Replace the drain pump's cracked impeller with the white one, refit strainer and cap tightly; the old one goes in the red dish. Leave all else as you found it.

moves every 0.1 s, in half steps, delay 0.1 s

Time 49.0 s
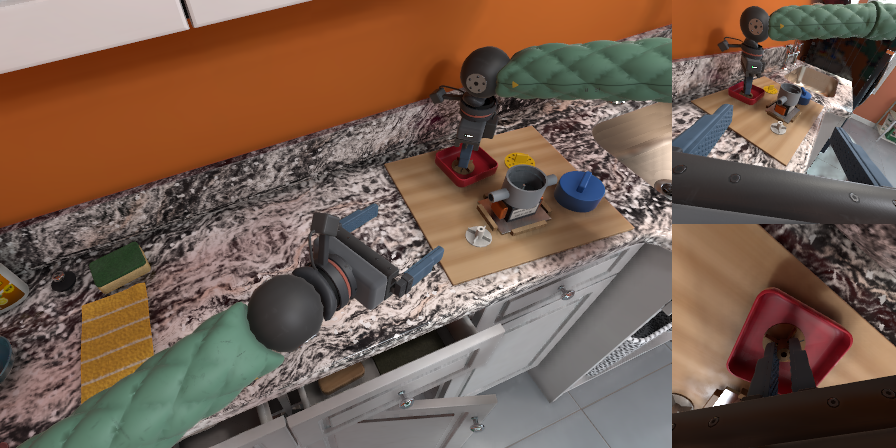C551 R561664421500600500538500592017e656575343 L518621342572518567569495428110e385617221

hold
R501486496503500500500
R501460496503498500500
R501432481507490500500
R500418456513482499500
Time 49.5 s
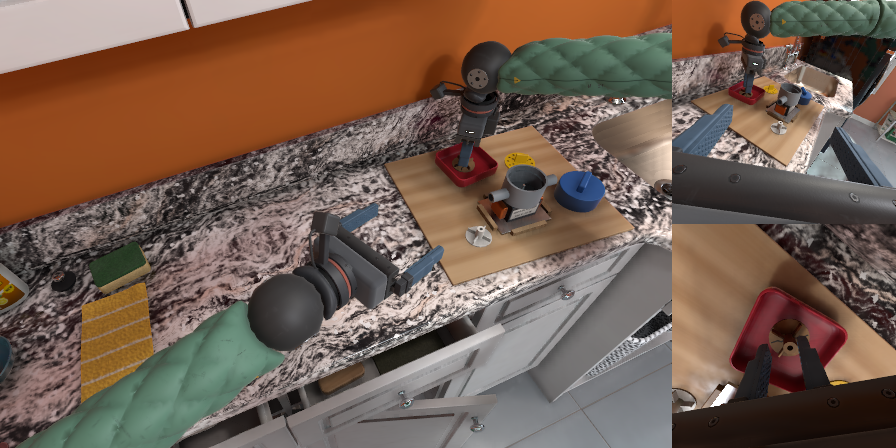C551 R561660421500600501537499593030e656574342 L518621342572518567569494427110e385617221

R499422430518478499500
R499436413518476499500
R498458404518476499500
R497474399518476499500
R497484399518478499500
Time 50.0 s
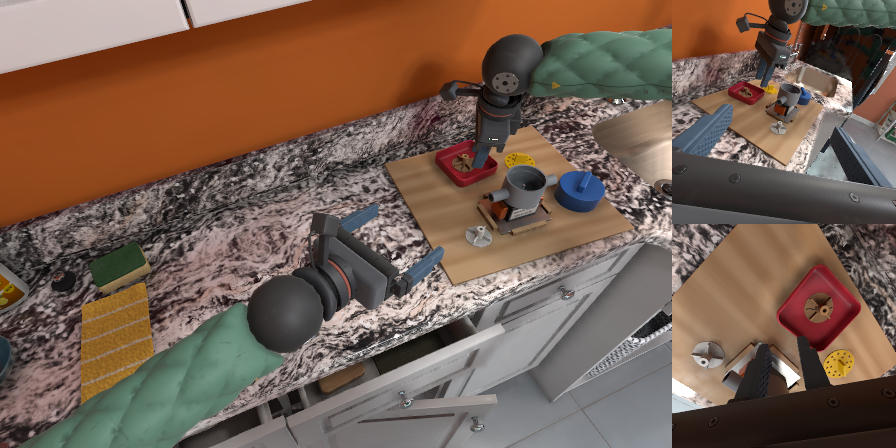C551 R561644402499598517518483597030e666567327 L518621342572518567569495427110e385617220

R498492394517478500500e533486452
R498504394516476499500
R498516394517476497500
R498532414516478499500
R499542440513482499500
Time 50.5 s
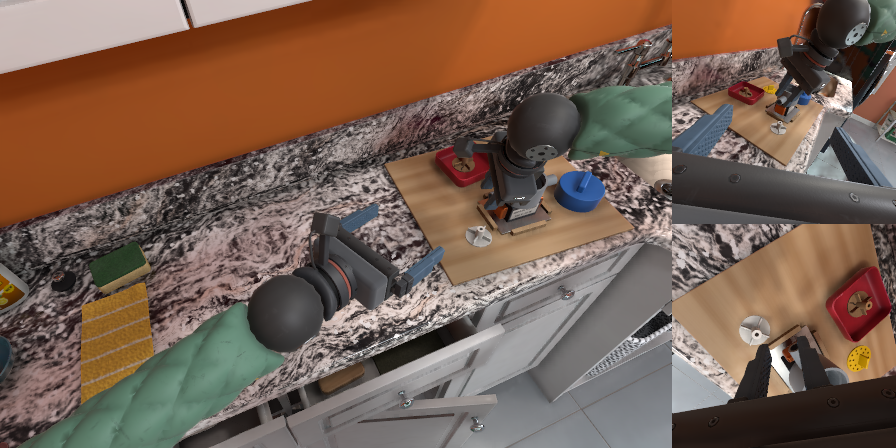C551 R560647374494594534495466594030e678563311 L518621342572518567569495427110e385617221

R499536467507488500500
R499516487503494500500
R499502494
hold
hold
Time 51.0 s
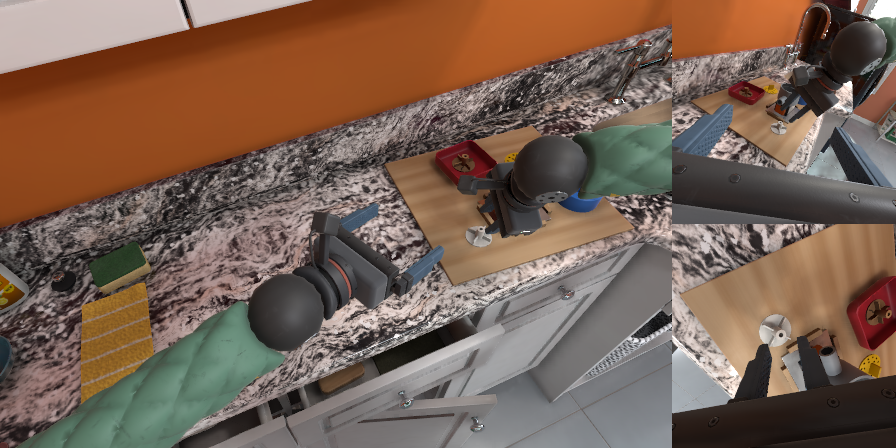C551 R560652370492593536490463592030e679564310 L518621342572518567569495427110e385617221

hold
R502502501491500499500
R499510504481500496500
R500518507470500493500
R500522507465500494500
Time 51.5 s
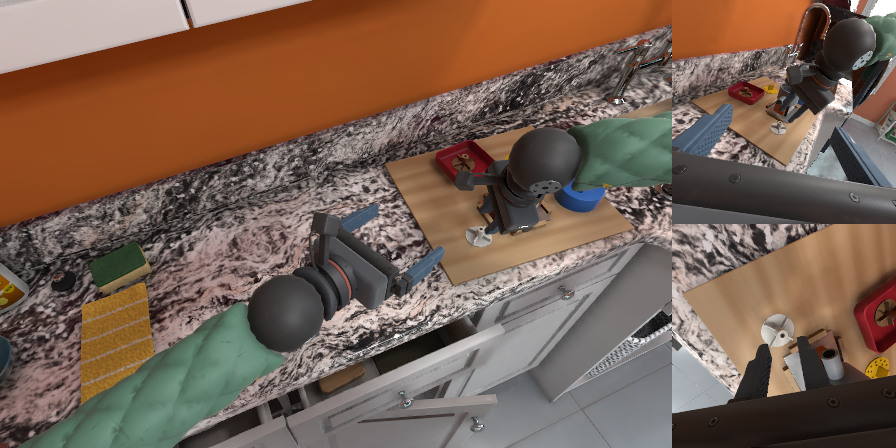C551 R560654371494596528489472595030e678565313 L518621342572518567569495428110e385617221

R498524506463500493500
R499524504466500492500
R500530500476500495500e475524548
R501534496490500497490
R501526496496500499500
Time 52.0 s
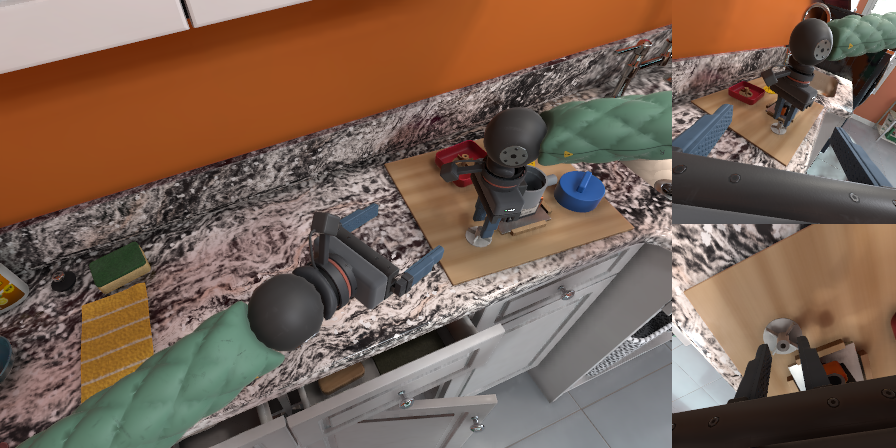C551 R560662373500600501489499599030e674572325 L518621342572518567569494427110e385617221

R500510497
R501506498
R501508496
hold
R501504496501500498497
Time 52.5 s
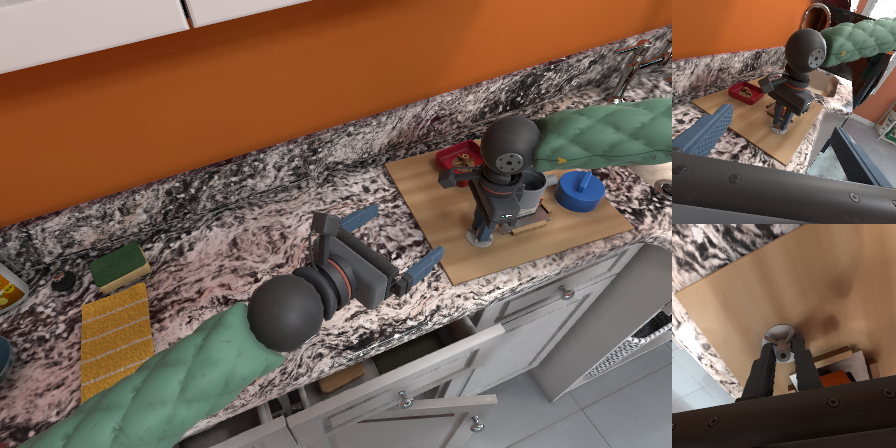C551 R560665373500600500489500599021e673574327 L518621342572518567569495428110e385617221

hold
R502506497500500500500
hold
hold
R501498498
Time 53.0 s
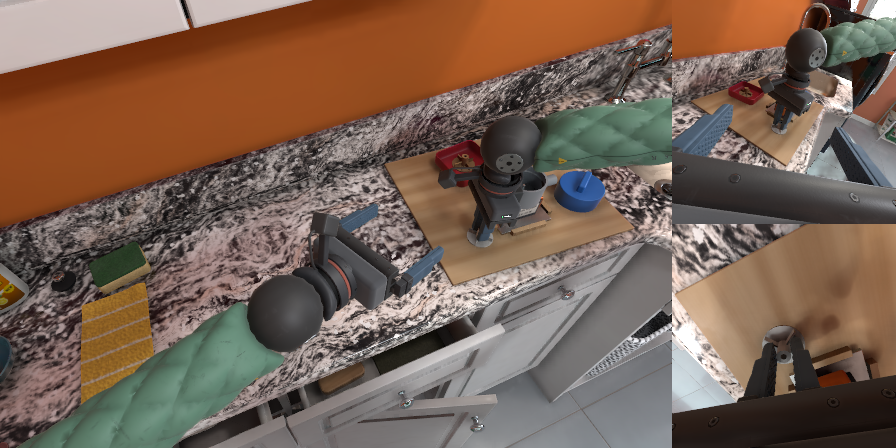C551 R560665373499600500489500599018e673574327 L518621342572518567569495428110e385617221

R501498498500500500503
hold
R501498496
hold
L501498496
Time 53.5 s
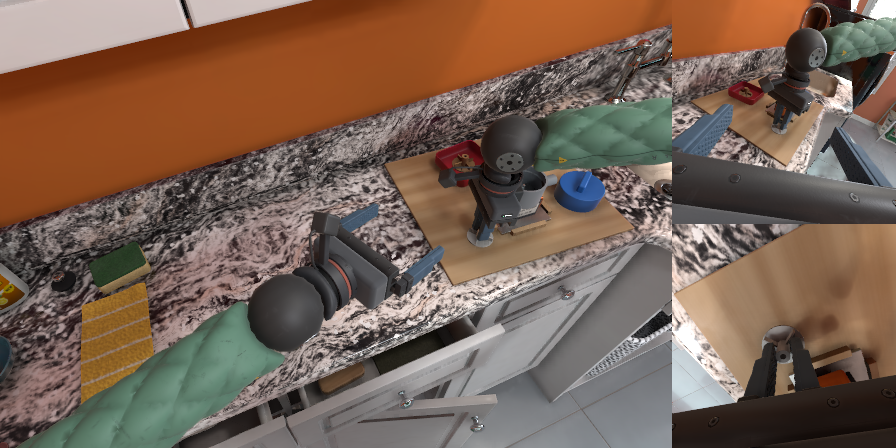C551 R560665373499600500489500599021e673574327 L518621342572518567569495427110e385617221

R504496495
R506494495501500498500
hold
hold
R501502496
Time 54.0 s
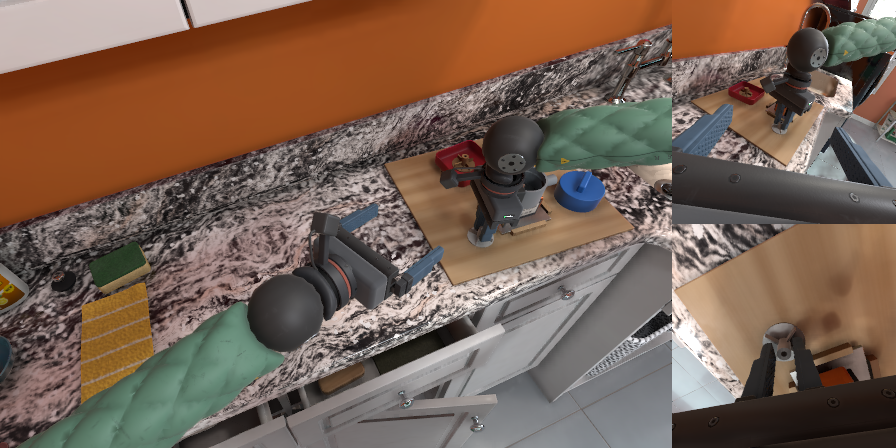C551 R561665372500600500489500599021e673573326 L518621342572518567569495427110e385617221

R501506496
R500506497
hold
hold
R501506498500500500479
hold
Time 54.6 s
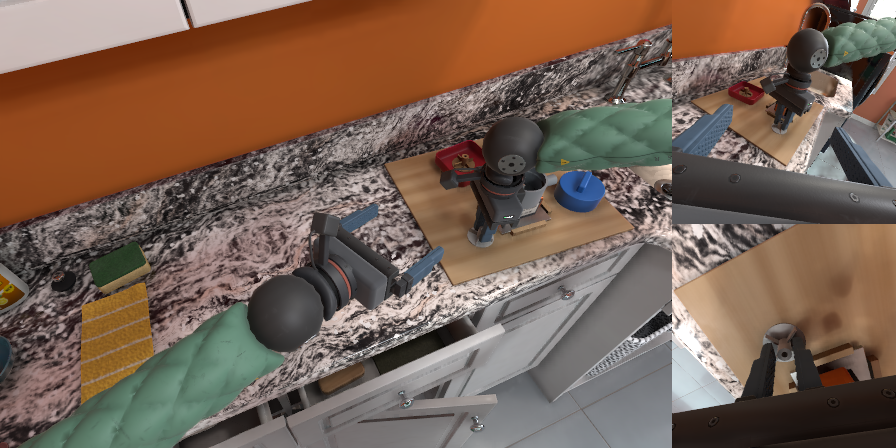C551 R561665372500600501489499599021e673573326 L518621342572518567569495427110e385617221

hold
hold
R501504496
R501482496500504500500
R501450496500508500500
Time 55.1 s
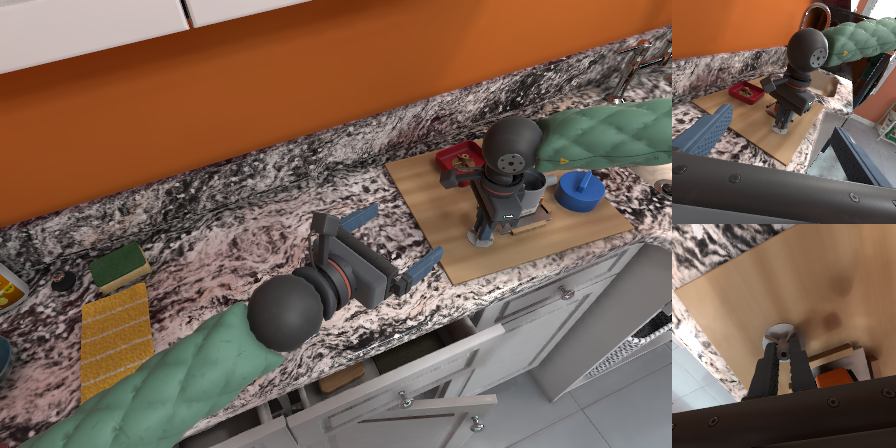C551 R561665372500600500490500599013e673573326 L518621342572518567569495428110e385617221

R503412500501518498500
R506390499503526500500e492454467
R512380504500532500500e491448461
R517384510500532500500e490454463
R525388520500532500500e491458464
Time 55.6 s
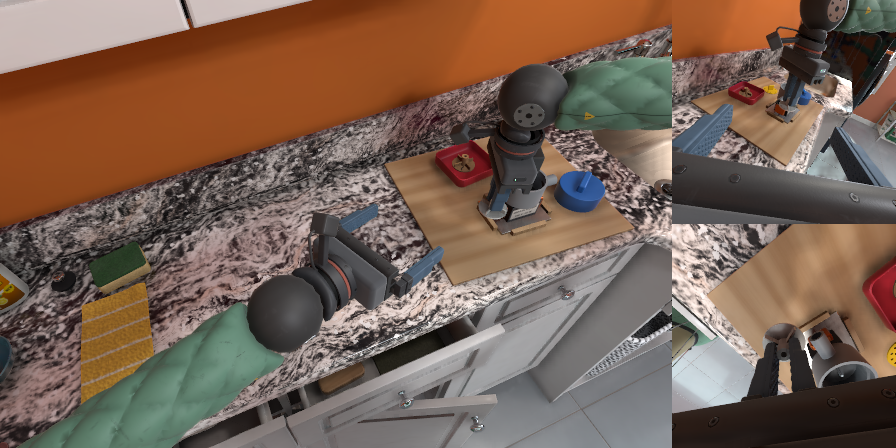C551 R562641373500600500510500600013e674564317 L518621342572518567569495427110e385617220

R534396528500532500500e493464465
R550420536500530500500e498476472
R564452544500530500500e503488480
R561506545500530500500
R552556538501530498500
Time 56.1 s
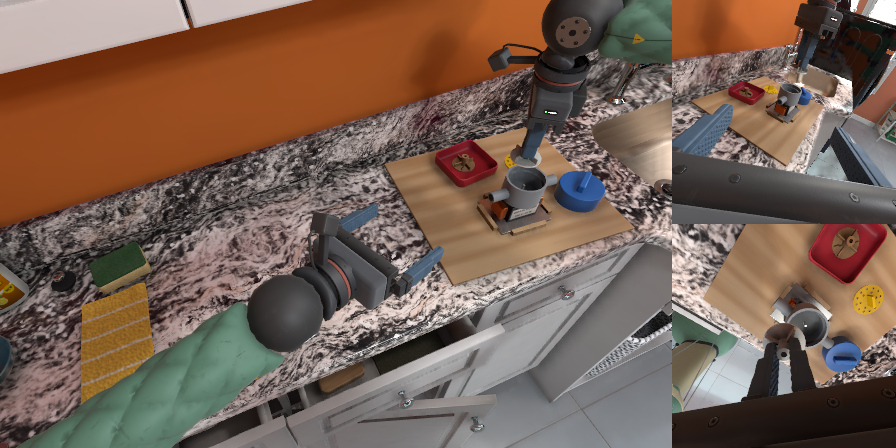C551 R576623384499600500540500592013e675557305 L518621342572518567569495427110e385617221

R532578524501526498500
R516570509501522498500
R506544499501514498500
hold
hold
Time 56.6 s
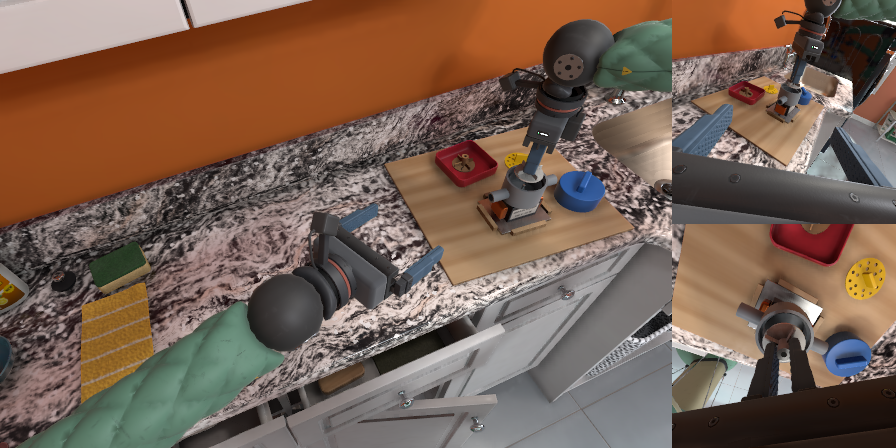C551 R581638388501600500554499584013e675558307 L518621342572518567569495427110e385617220

hold
R501510498
R503522500
R501528498
R500524497
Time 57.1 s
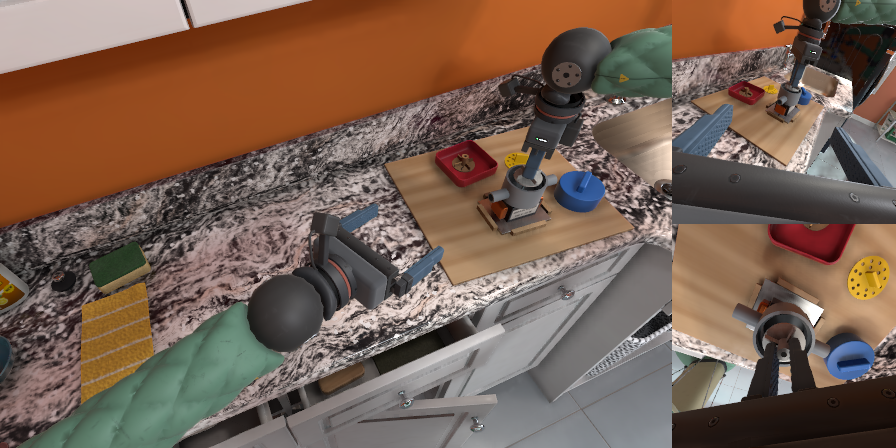C551 R581641388501600500554500584013e676559308 L518621342572518567569495428110e385617221

R500516497
R500512497
R500514497e493504517
R500516497e494506518
R501516496e494508518
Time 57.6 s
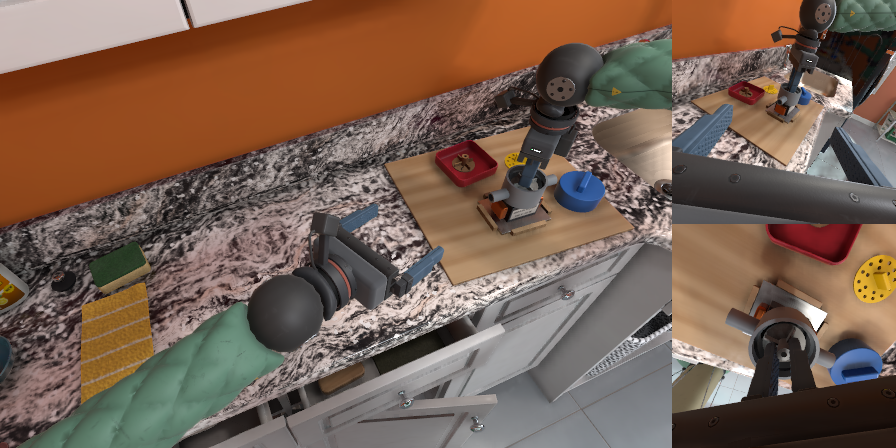C551 R581647388501600500554500584013e676560309 L518621342572518567569495428110e385617220

R501516496e496510519
R501514498e494508518
R501510498e494508518
R500508497e495508516
R500508497e495506516
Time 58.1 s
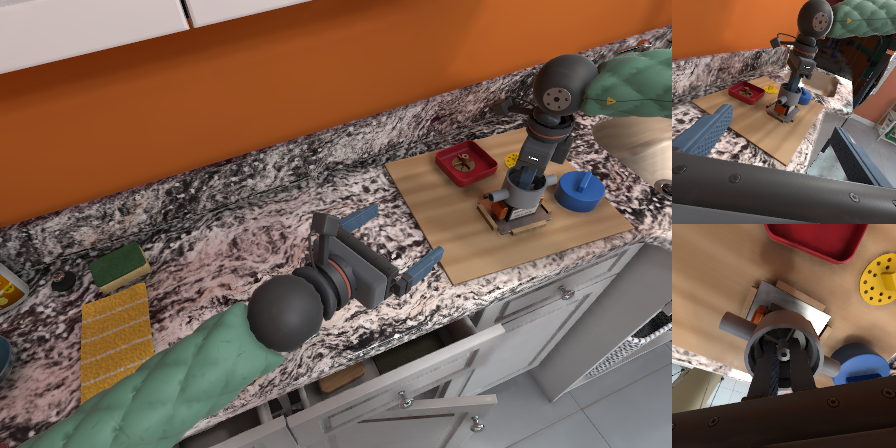C551 R581651388501600500554500584013e675561311 L518621342572518567569495428110e385617221

R501508498
R501514498500500500500
R501518498
R502522497
R501526498
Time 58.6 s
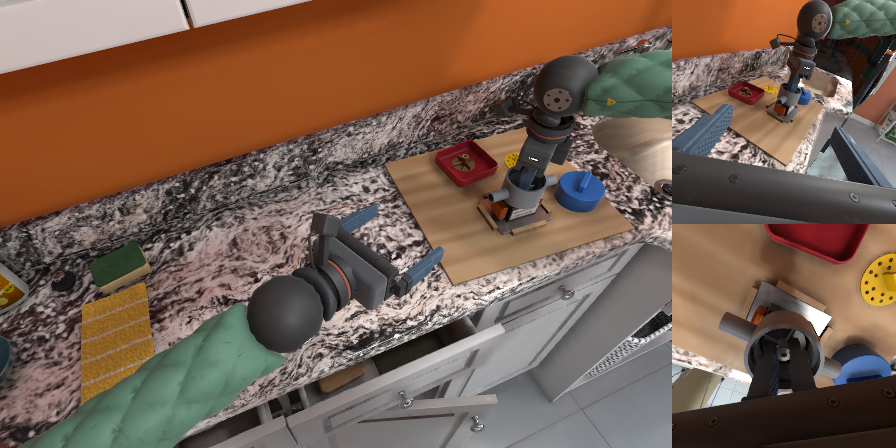C551 R581651388500600500554500584013e676561311 L518621342572518567569495427110e385617221

R501530498
R501534498
R501538498500494500500
R501538498500458500500
R502538497500424500500
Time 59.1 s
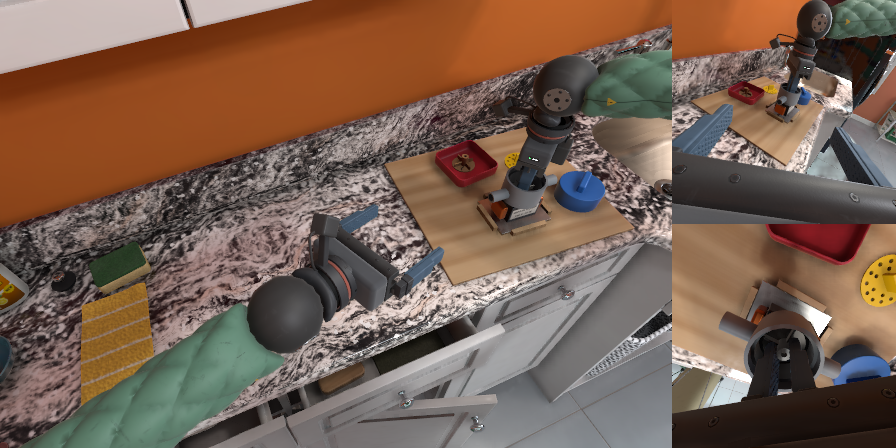C551 R581651388500600500551500586013e676562312 L518621342572518567569495427110e386617221

R502538497500436500500
R501538496500472500500
hold
hold
R501520496
R501504496500496500515
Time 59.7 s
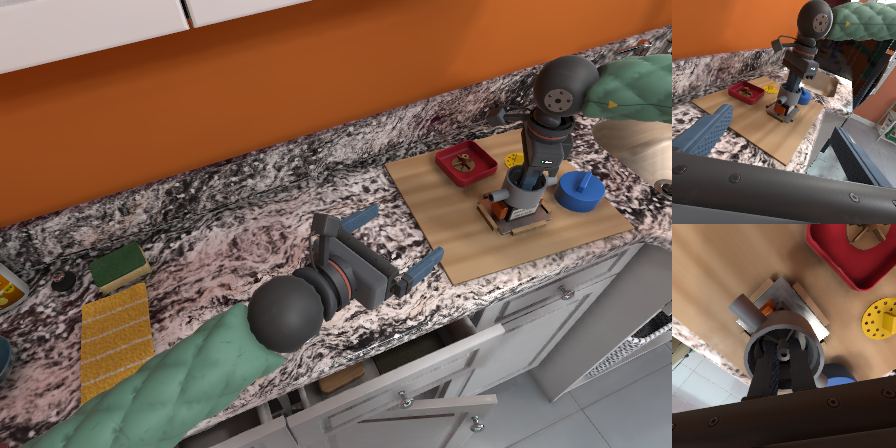C551 R581651388500600500520500598013e680569314 L518621342572518567569495427110e386617221

R501500496
hold
R500500493500500500500
R500496493
R500474493e491492506
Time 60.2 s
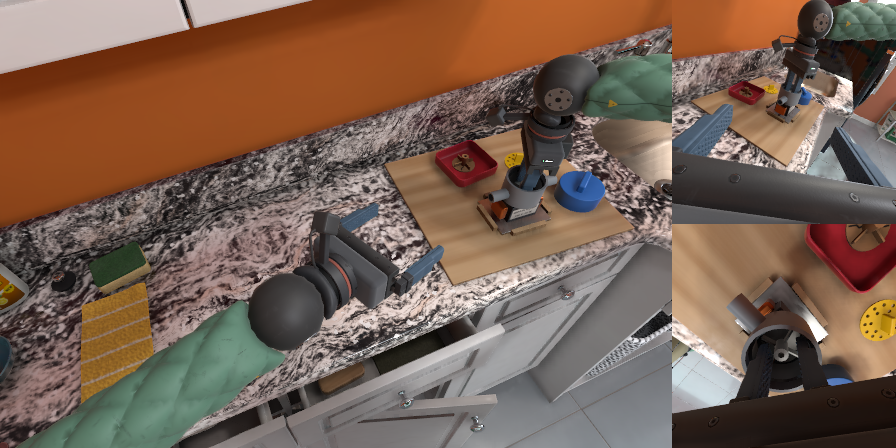C551 R581651389500600500518500598028e680569313 L518621343572518567569494428110e385617221

R500450497
R506434509502500507500
R512440524504500515500
R526466553506502526500
R535498577506502532500
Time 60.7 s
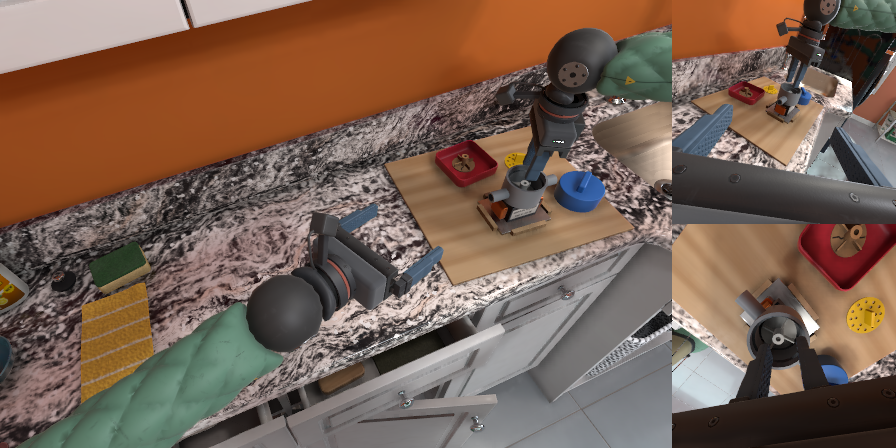C551 R582640391495600502518499598028e682568310 L518621342572518567569495427110e385617221

R540524591507502535500
R540536591507502535500
R536544586508502533500
R534546576509502531500
R527546562507502527500
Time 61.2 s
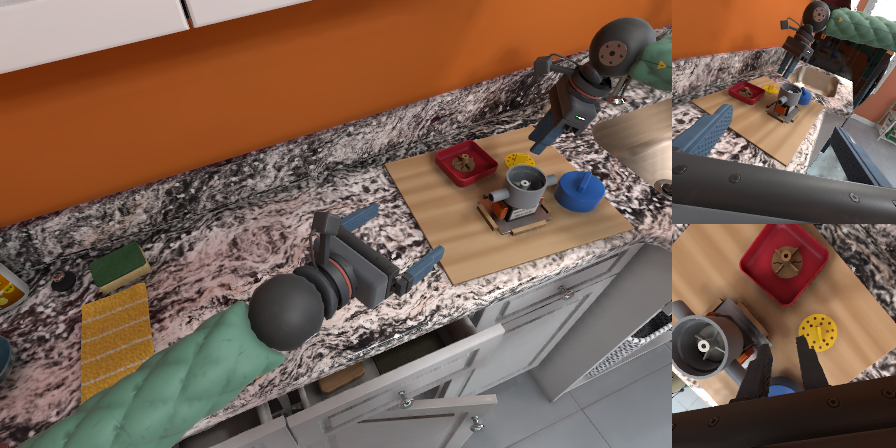C551 R592647415463593508520500598028e694591313 L518621342572518567569495428110e385617220

R521540542506502522500
R510524520503500512500
hold
hold
hold
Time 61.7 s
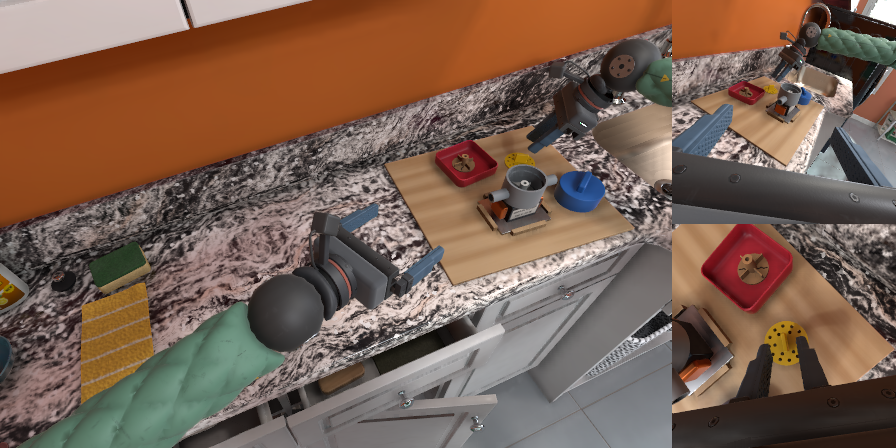C551 R596655423451587510521500598028e696597314 L518621342572518567569495428110e385617220

hold
hold
R490516500500502500500
R480536500
R481550499500502500500
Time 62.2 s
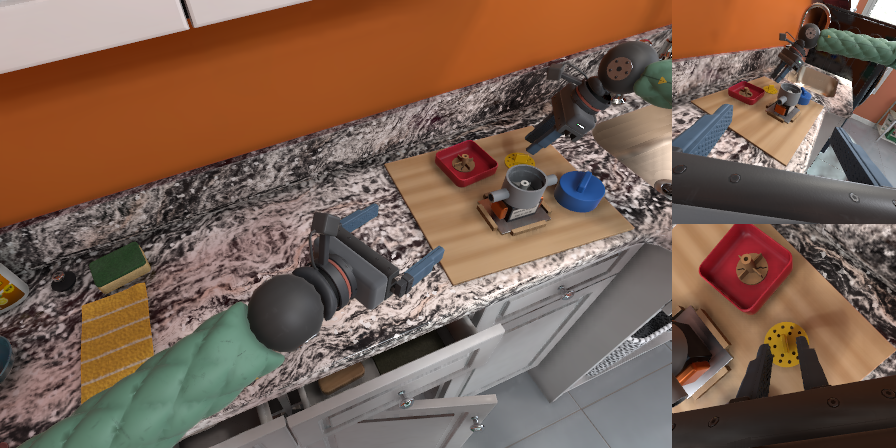C551 R594657423451587511522500598028e695597314 L518621342572518567569495428110e385617220

R494546498
R501526496
hold
hold
hold
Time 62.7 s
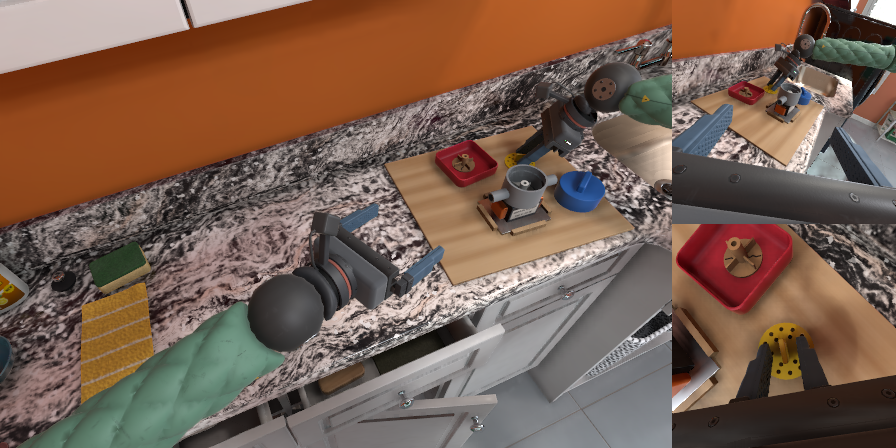C551 R593665423451587511522500597028e695598316 L518621342572518567569495427110e385617220

hold
hold
R501496498500500500472
hold
R500496497
hold
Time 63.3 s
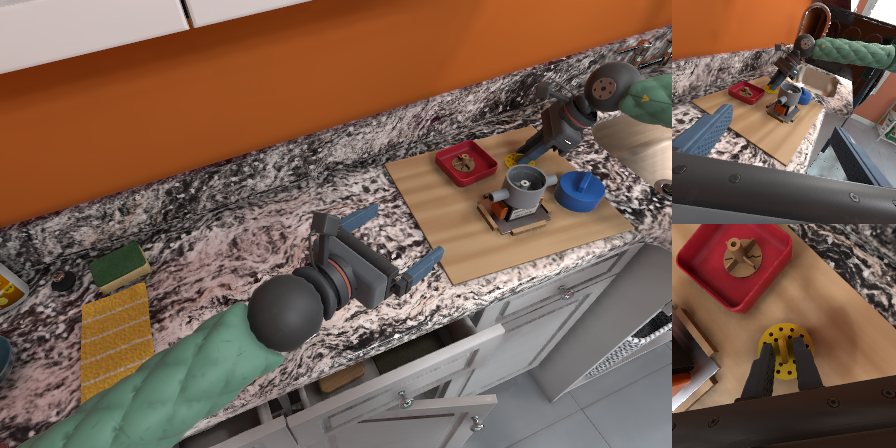C551 R593665424451587511522500597011e695598316 L518621342572518567569495428110e385617220

hold
hold
R500482497501498498500
R499458494501492498500
R497428490501486496500
R494408481501478496500
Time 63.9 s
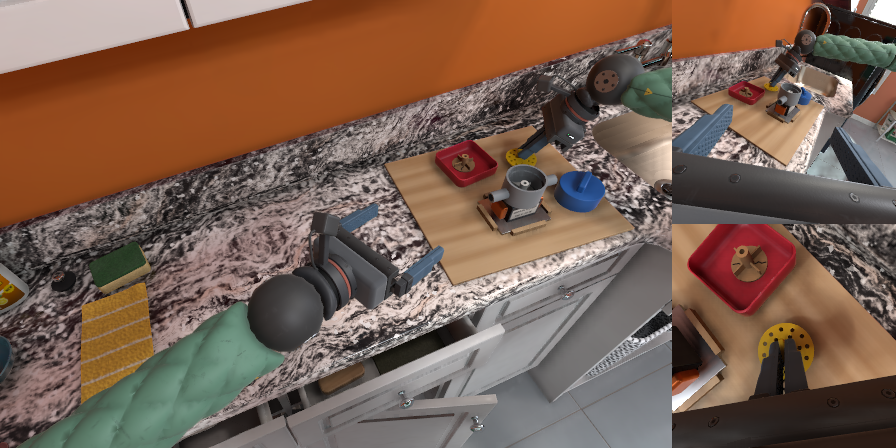C551 R593660423452587510519500598004e695598316 L518621342572518567569495428110e385617220

R489400467500472493500
R482408447500470493500
R475424430500470493500
R471444414500470493500
R466464404499470492500
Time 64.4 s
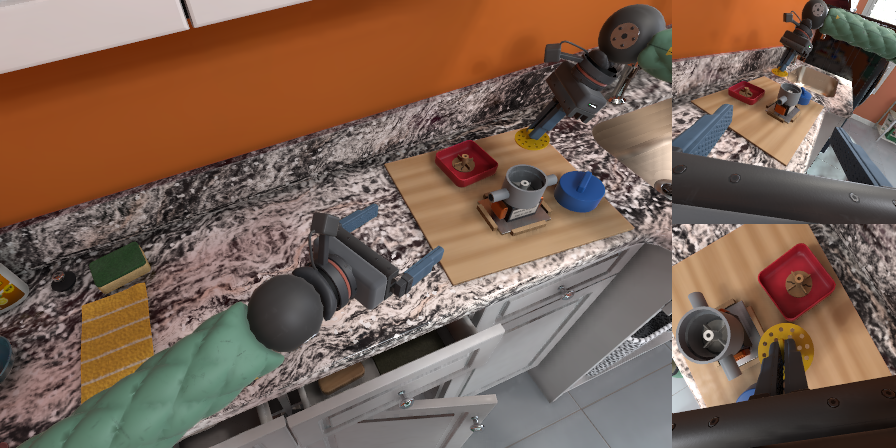C551 R588639411457590499494498600004e694596316 L518621342572518567569495427110e385617220

R464484400499470492500
R467496406500472493500
R474504424499478494500
R483508445500486497500
R492504474498494499500
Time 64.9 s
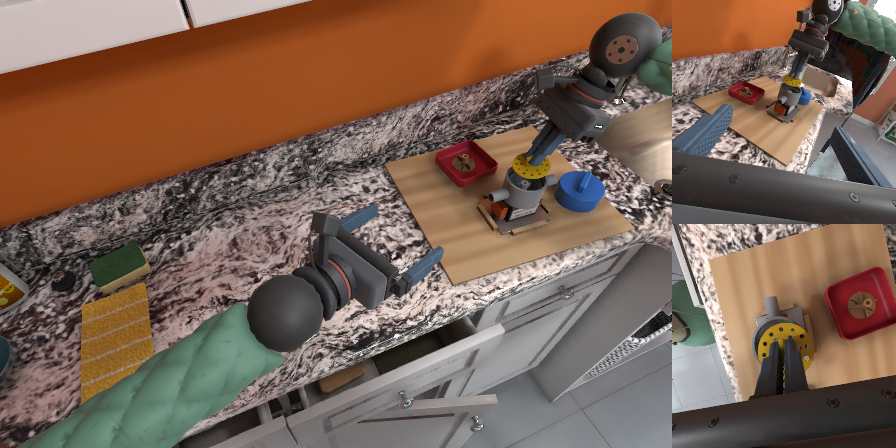C551 R580637389464593490471500596004e696594312 L518621342572518567569495427110e385617220

hold
hold
hold
R500504497502500497500
R501512498503500492500
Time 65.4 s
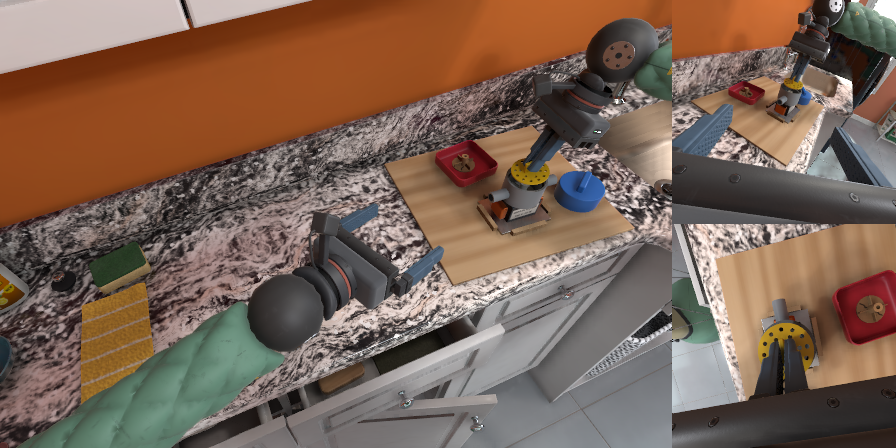C551 R580637388465593489470500595004e696595312 L518621342572518567569495427110e385617220

R500516500
R500514497
R500512497499500504500
R502510497499500509500
R502508497497500515500
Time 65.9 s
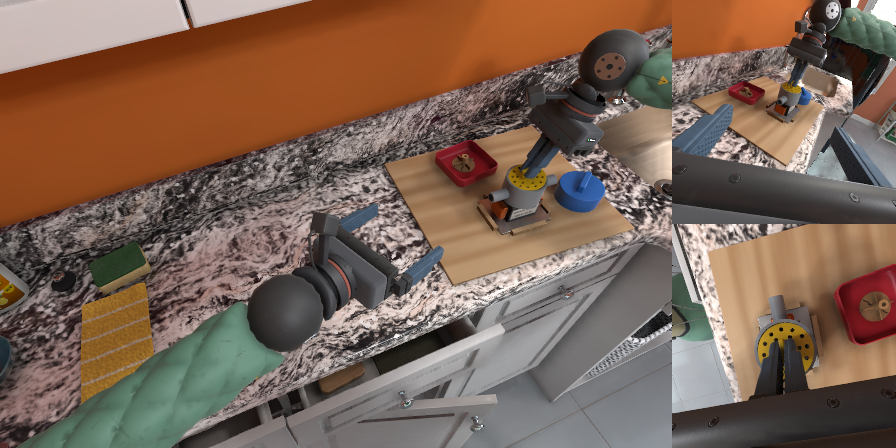C551 R580642388466593489470500595004e695594313 L518621342572518567569495427110e385617220

R502506497494500518500
R501504498494500518500
R501504498495500516500
hold
hold
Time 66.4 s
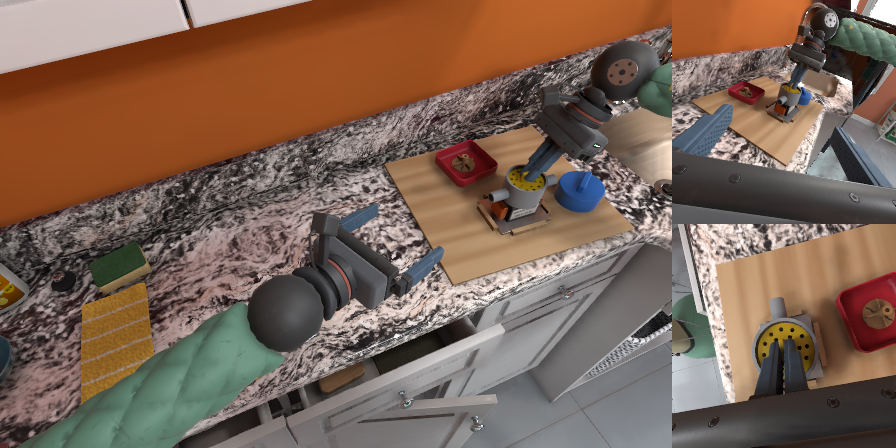C551 R580644388452586485470500595004e699599309 L518621342572518567569495428110e385617220

hold
R500498497500500500524
R500498497
hold
hold
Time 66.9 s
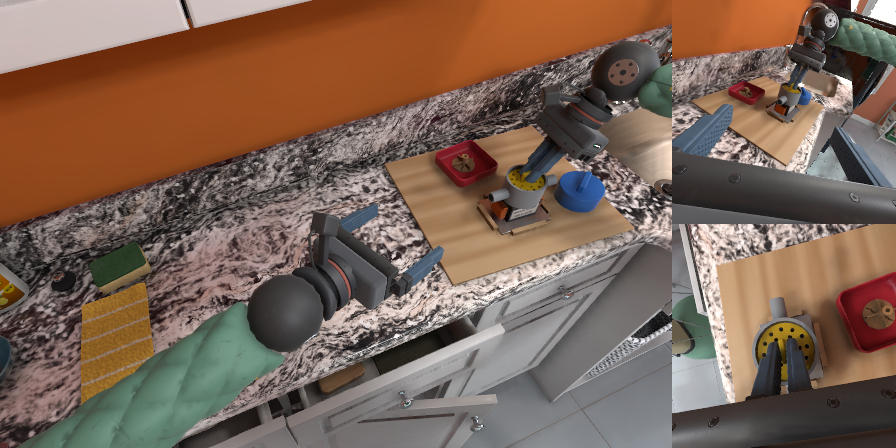C551 R580644388452587485470500595019e699599310 L518621342572518567569495428110e385617220

hold
hold
R500484497
R500460497501498498500
R504450498505496496540
R511460498509492491540
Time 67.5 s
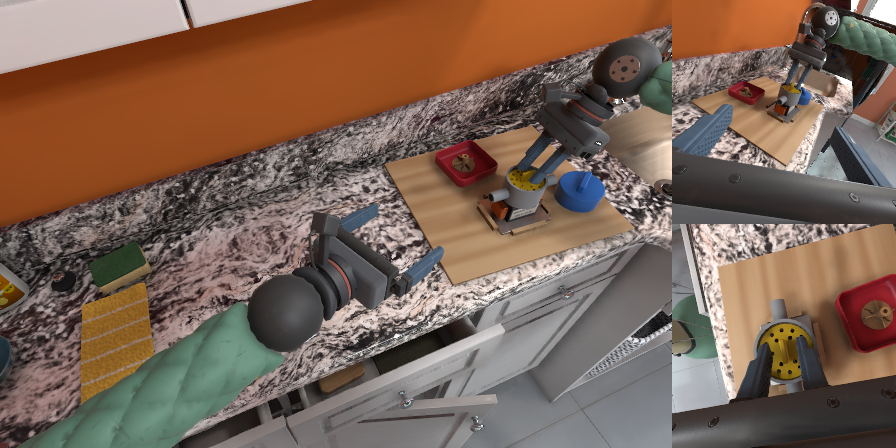C551 R580641388453587485469500595028e699599310 L518621342572518567569495428110e385617220

R520480500513486489540
R529492501516482485540
R538500503520480483540
R542504503523478479521
R544508505524476478500
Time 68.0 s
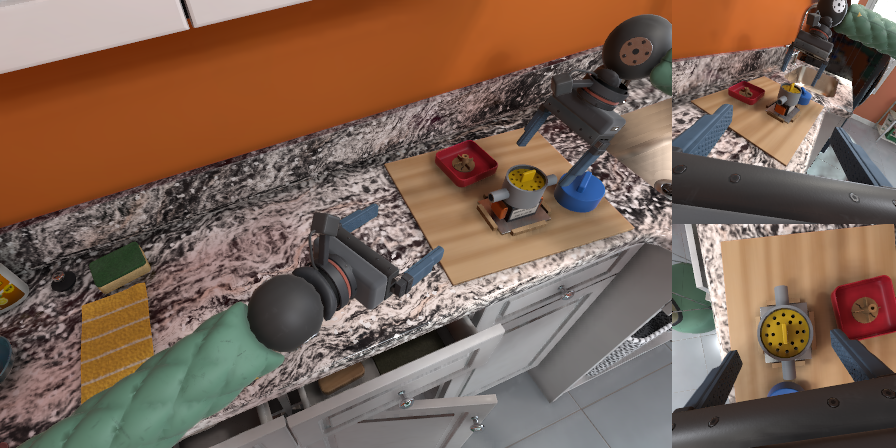C551 R586636389464593491457493590108e698596309 L518621342572518567569495427110e385617220

R542512503523476479500
R542514503523476479500
R544514505524476478500
R542514506524476478500
R541516505524476478500
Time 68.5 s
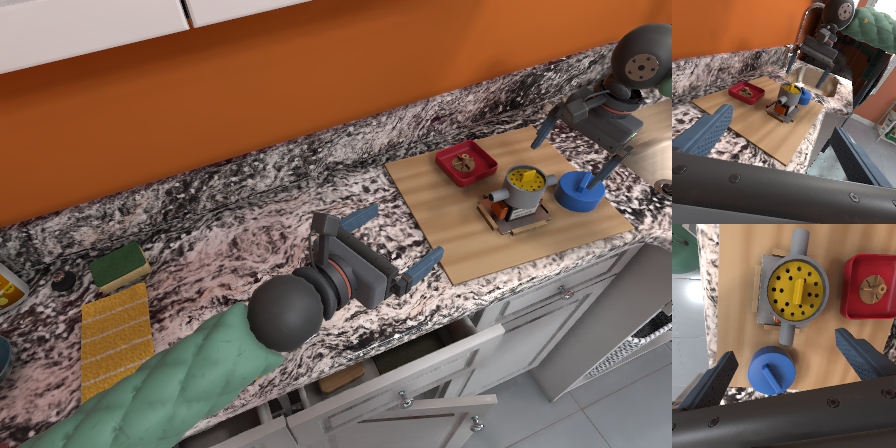C551 R597640391483598505437485576110e700592303 L518621342572518567569495427110e385617220

R541516505524478478500
R540516502523478479500
R542516503523476479500
R541518505524476478500
R536516504523478479500
